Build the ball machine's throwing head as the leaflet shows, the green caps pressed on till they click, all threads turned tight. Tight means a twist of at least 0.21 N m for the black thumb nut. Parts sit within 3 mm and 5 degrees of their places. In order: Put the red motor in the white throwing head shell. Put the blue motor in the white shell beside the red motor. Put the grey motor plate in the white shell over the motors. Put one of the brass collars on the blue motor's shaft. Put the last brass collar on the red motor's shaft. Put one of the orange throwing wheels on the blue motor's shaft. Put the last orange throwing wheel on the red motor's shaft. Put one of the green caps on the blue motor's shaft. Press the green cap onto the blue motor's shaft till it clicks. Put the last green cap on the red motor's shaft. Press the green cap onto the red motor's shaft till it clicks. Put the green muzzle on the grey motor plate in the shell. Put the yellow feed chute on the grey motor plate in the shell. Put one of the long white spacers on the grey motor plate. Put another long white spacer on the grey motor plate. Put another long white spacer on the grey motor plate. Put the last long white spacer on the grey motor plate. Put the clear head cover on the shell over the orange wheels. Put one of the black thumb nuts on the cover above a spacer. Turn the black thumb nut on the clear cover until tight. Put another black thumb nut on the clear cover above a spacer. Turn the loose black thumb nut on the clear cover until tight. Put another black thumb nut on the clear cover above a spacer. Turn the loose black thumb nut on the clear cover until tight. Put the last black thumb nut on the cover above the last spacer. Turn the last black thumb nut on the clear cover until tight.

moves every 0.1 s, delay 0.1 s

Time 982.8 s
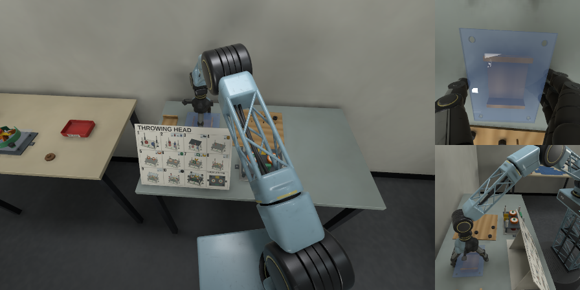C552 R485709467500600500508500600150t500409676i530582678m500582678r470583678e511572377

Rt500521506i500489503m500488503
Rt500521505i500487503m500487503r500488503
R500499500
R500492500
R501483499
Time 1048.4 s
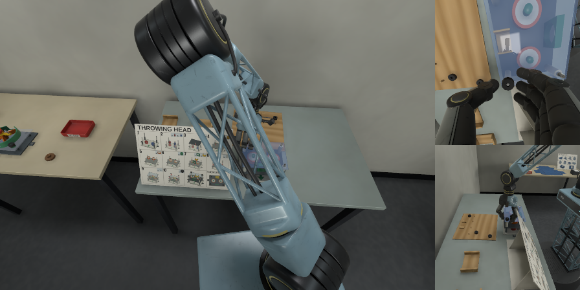C552 R540680406500600500473500404035t500470676i530527678m500528679r470526678e492533335

R500499500500469500500
R500499500500458500500
R500499500500451500500
R500499500500450500500
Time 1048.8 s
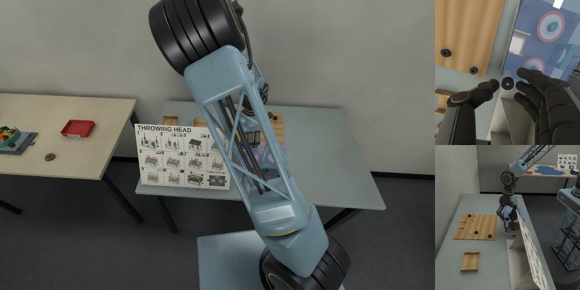C552 R540680406500600500532500405034t500471676i530527678m500528679r470527678e501527335

R500499500500450500500
R500499499500450501500
R501499499500449501500
R501500499500448501500
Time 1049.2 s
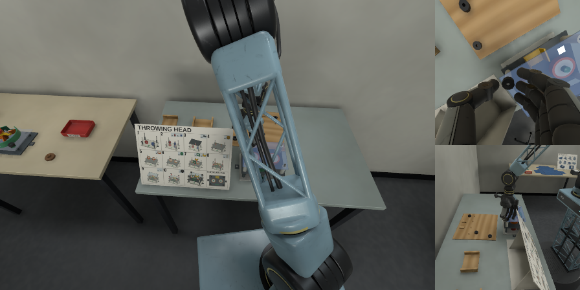C552 R540679406500600500587500451034t500471676i530527678m500528679r470527678e512522336

R500500500501453500500
R500500500500464500500
R500499499500477500500
R500500500500490501500
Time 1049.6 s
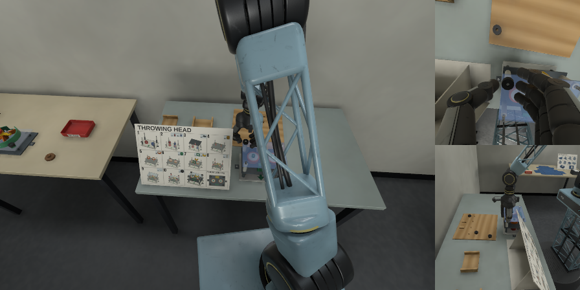C552 R540679406501600500600499501034t500471676i530527678m500528679r470527678e519520336

hold
R500500500500500500500
hold
R500500499
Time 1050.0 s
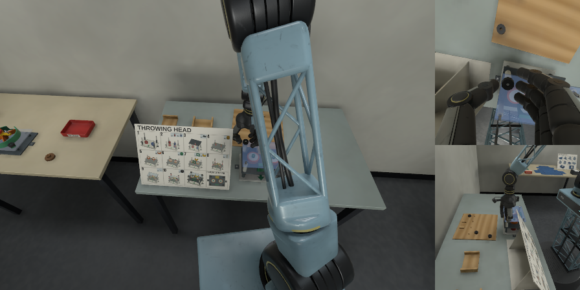C552 R540679406500600500600500506034t500471676i530527678m500528679r470527678e521520336

hold
hold
hold
Rt500504500i500497500m500495499r500496500
Rt500505500i500496500m500494499r500495500
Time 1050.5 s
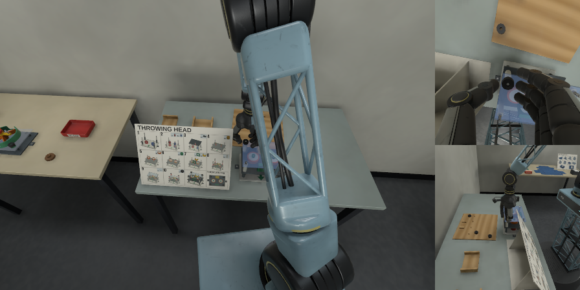C552 R540679406500600500600500506034t500471676i530527678m500528679r470527678e521520336

Rt500505500i500496500r500495500
Rt500505500i500496500m500499500r500495500
Rt500501500i500499500r500499500
Rt500504498m500497499r500499499
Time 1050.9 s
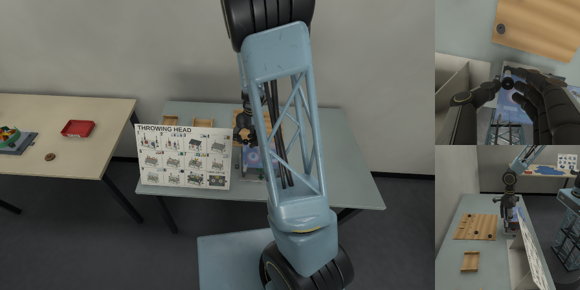C552 R540679406500600500600500506025t500476676i530522678m500524678r470521678e521520336

Rt500508497i500497499m500494499r500497499
Rt500512495i500495498m500493498r500495498
Rm500493498
R500501500i500496499m500491498r500496499
R501501500t500509497
